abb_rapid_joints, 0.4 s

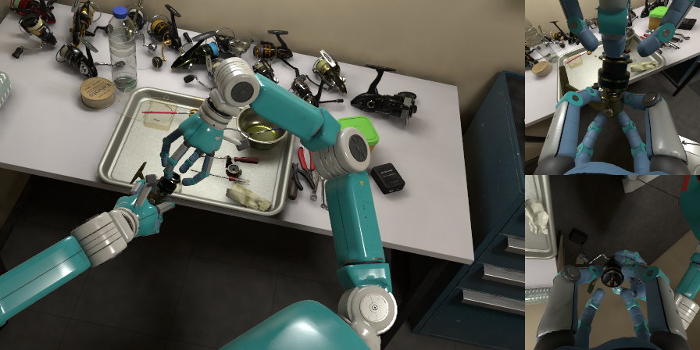R joints 124 54 -52 79 124 -94 -40, 496 -79 239, 1 55 -83, -32 79 52, 38, tips 0 -26 123, 26 0 123, 0 26 123, -26 0 123. L joints 134 61 -82 115 -89 38 -18, 492 -30 172, 43 -72 -54, -57 -69 46, 28, tips 0 23 123, 25 0 122, 0 -19 121, -17 0 121. Torso joints 124. Camera -105 295 1097, 45 -46 -77, -58 -80 13
T_ROB_R: MoveAbsJ [123.5,54.4,-52.4,78.8,123.7,-94.3,-40.5], vmax, fine, tool0;
T_ROB_R: g_MoveTo 38.2;
T_ROB_R: Set_thumb [0.0,-25.9,122.9];
T_ROB_R: Set_index [26.1,0.0,123.2];
T_ROB_R: Set_middle [0.0,25.7,122.9];
T_ROB_R: Set_ring [-25.5,0.0,123.1];
T_ROB_L: MoveAbsJ [134.3,60.7,-81.9,114.7,-88.9,38.4,-17.8], vmax, fine, tool0;
T_ROB_L: g_MoveTo 28.2;
T_ROB_L: Set_thumb [0.0,22.6,122.6];
T_ROB_L: Set_index [25.2,0.0,122.5];
T_ROB_L: Set_middle [0.0,-19.0,121.4];
T_ROB_L: Set_ring [-16.7,0.0,120.9];
Set_torso [124.4];

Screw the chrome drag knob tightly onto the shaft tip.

T_ROB_R: MoveAbsJ [120.5,51.9,-45.4,78.8,119.0,-97.8,-88.7], vmax, fine, tool0;
T_ROB_R: g_MoveTo 37.9;
T_ROB_R: Set_thumb [0.0,-25.7,122.8];
T_ROB_R: Set_index [25.6,0.0,123.2];
T_ROB_R: Set_middle [0.0,25.8,123.0];
T_ROB_R: Set_ring [-25.8,0.0,123.1];
T_ROB_L: MoveAbsJ [134.5,60.8,-81.8,114.6,-88.7,38.5,-17.8], vmax, fine, tool0;
T_ROB_L: g_MoveTo 12.8;
T_ROB_L: Set_thumb [1.0,3.7,112.6];
T_ROB_L: Set_index [-2.7,0.0,107.5];
T_ROB_L: Set_middle [7.0,-3.0,112.7];
T_ROB_L: Set_ring [-9.3,0.0,117.8];
Set_torso [123.3];
